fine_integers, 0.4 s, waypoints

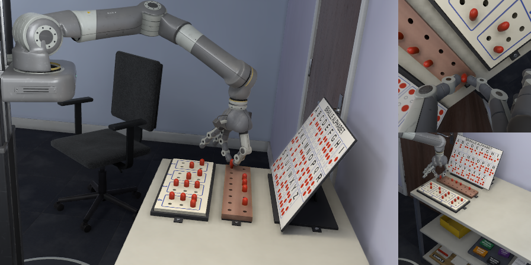R 672 -131 878, 0 0 -100, -44 90 0, 11, tips 0 -20 176, 30 123 158, 0 15 178, -30 123 158. Camera 199 -1419 1426, 25 91 -32, 97 -24 7
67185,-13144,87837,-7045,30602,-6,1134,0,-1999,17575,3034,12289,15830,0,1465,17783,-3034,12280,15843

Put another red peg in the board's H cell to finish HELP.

65030,-12261,90703,-7043,30638,8,0,0,-820,17119,3034,11048,16813,0,-164,17100,-3034,11066,16801
